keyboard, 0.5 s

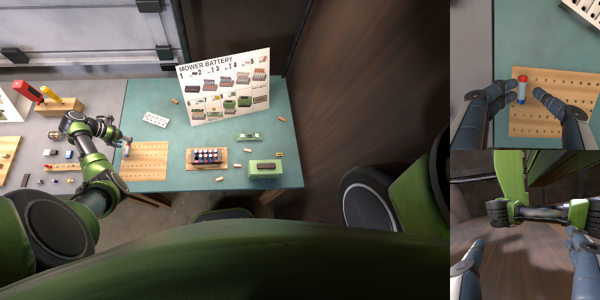R 230 518 -61, 3 -99 -13, 9 13 -99, 126, tips 0 -75 146, 12 74 147, -12 74 147. L -469 871 380, 3 100 7, 100 -3 4, 24, tips 0 21 145, 12 -20 146, -12 -20 147. Base. Head -7 68. Camera 1794, 0 93 37, 100 0 0

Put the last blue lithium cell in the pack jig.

L> a2 f12 k1 x1
